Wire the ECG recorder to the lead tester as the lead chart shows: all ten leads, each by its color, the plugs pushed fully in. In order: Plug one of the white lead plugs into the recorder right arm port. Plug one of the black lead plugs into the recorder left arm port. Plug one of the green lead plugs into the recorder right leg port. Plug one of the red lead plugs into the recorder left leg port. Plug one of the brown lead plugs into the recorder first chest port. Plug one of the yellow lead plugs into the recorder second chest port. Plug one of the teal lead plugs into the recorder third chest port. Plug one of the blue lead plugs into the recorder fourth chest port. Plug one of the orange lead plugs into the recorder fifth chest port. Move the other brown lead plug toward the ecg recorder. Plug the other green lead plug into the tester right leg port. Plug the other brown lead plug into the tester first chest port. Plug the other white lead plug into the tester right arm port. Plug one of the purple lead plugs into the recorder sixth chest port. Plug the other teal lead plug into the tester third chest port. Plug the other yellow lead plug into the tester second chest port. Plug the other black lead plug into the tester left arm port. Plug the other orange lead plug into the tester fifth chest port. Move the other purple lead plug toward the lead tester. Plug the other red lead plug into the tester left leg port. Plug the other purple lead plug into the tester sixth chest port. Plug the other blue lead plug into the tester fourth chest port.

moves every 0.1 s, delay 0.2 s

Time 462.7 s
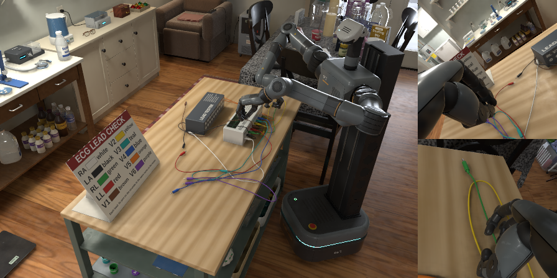C534 R593772729471596506588524541011t517527607i526566609m506544574r487540567e617676777 L540704595481598506593520470000t516459622i524448625m506449625r487449621e649677541

R499505502
R500506501
R500505500
R500505500
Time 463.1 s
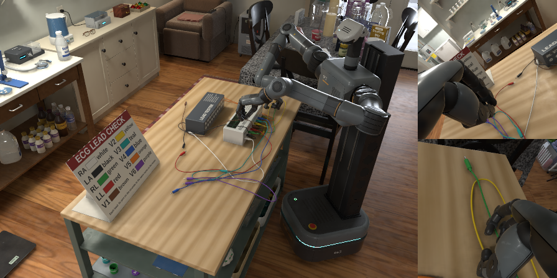C534 R592775730471596506588524541011t517527607i526566609m506544574r487540567e616676776 L540704595481598506593520470000t516459622i524448625m506449625r487449621e649677541

R500506500
R500506500
R500500500
hold
